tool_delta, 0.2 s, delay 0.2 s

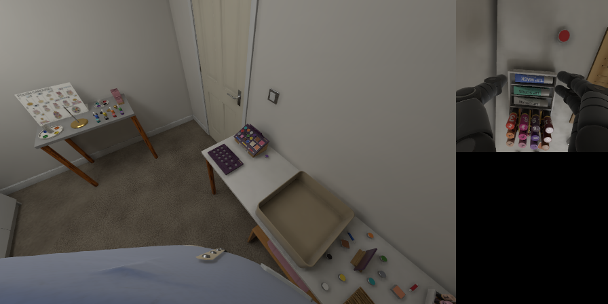R 1009 877 -214, 9 100 -2, -76 5 -65, 97, tips 0 -60 177, 15 59 178, -15 59 178. Base. Camera 965, -1 76 65, 100 1 0

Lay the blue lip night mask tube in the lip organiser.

R499507501494499500499t500500500i500500500m500499500 B500500500
